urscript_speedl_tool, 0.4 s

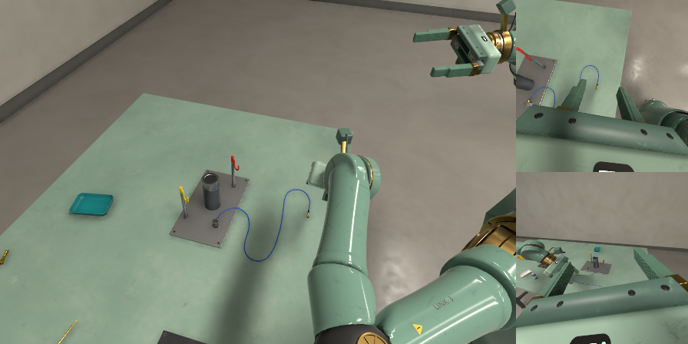R 372 326 714, -99 11 -3, -4 -17 98, 110. L 172 558 551, 4 74 67, 96 17 -24, 56. Base. Camera 738, 2 69 72, 100 -2 0

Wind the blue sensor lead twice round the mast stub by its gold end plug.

speedl(in_tool([0.000, 0.000, 0.000, 0.00, 0.00, 0.00]), a=5) # right
rq_move(0) # right
speedl(in_tool([-0.102, -0.026, 0.178, -0.10, -0.18, -0.37]), a=5) # left
rq_move(125) # left
set_base([0.000, 0.000, 0.000])
